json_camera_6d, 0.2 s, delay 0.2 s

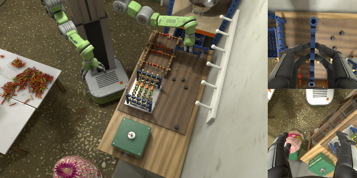R -260 -101 1310, 0 46 89, 92 -34 17, 126, tips 18 -74 147, 18 74 147, -18 74 147, -18 -74 147. L 398 -276 1451, 21 51 83, -37 83 -42, 6, tips 18 12 146, 18 -11 146, -18 -11 146, -18 11 146. Base. Camera 1373, -1 -46 -89
{"right": {"position": [-0.260, -0.101, 1.310], "rotation": [-0.383, -0.822, 0.422, 0.924, -0.341, 0.173], "gripper": 0.126, "thumb": [0.018, -0.074, 0.147], "index": [0.018, 0.074, 0.147], "middle": [-0.018, 0.074, 0.147], "ring": [-0.018, -0.074, 0.147]}, "left": {"position": [0.398, -0.276, 1.451], "rotation": [0.905, 0.219, -0.364, -0.369, 0.831, -0.417], "gripper": 0.006, "thumb": [0.018, 0.012, 0.146], "index": [0.018, -0.011, 0.146], "middle": [-0.018, -0.011, 0.146], "ring": [-0.018, 0.011, 0.146]}, "base": [0.000, 0.000, 0.000]}

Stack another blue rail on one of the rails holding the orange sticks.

{"right": {"position": [-0.261, -0.101, 1.310], "rotation": [-0.382, -0.821, 0.424, 0.924, -0.342, 0.172], "gripper": 0.126, "thumb": [0.018, -0.074, 0.147], "index": [0.018, 0.074, 0.147], "middle": [-0.018, 0.074, 0.147], "ring": [-0.018, -0.074, 0.147]}, "left": {"position": [0.318, -0.223, 1.380], "rotation": [0.907, 0.224, -0.356, -0.370, 0.829, -0.420], "gripper": 0.000, "thumb": [0.018, -0.005, 0.138], "index": [0.018, 0.013, 0.133], "middle": [-0.018, 0.014, 0.133], "ring": [-0.018, -0.013, 0.133]}, "base": [0.000, 0.000, 0.000]}
